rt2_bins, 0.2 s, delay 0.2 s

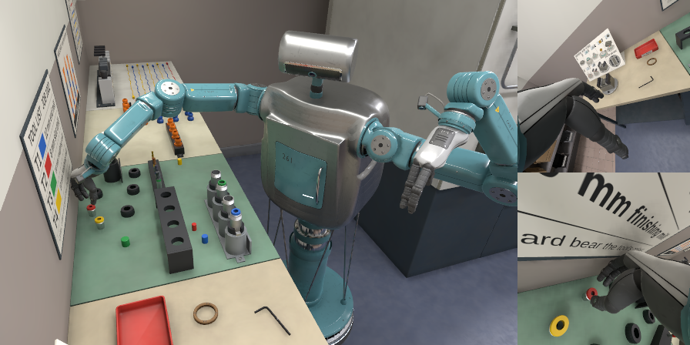R 652 -420 916, 0 0 -100, 13 -99 0, 30, tips 15 24 124, 24 69 125, 6 70 125. L 339 411 1181, 0 0 -100, -100 0 0, 96, tips 15 12 123, 21 -106 124, 4 -106 125. Base. Camera 1043 565 1604, -66 -54 -52, -65 76 4

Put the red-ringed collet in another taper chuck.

0 126 129 121 128 128 128 175 128 128 128 128 128 128 128 128 128 128 128 128 128 128 128 0 128 128 128 128 128 128 128 128 128 128 128 128
